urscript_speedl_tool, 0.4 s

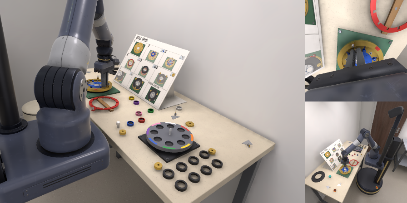R -207 425 1057, 0 100 0, -39 0 -92, 8. Base. Camera 468, 4 43 90, 100 -9 0

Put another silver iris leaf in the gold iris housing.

speedl(in_tool([0.000, 0.000, 0.000, 0.00, 0.00, 0.00]), a=5)
rq_move(202)
set_base([0.000, 0.000, 0.000])
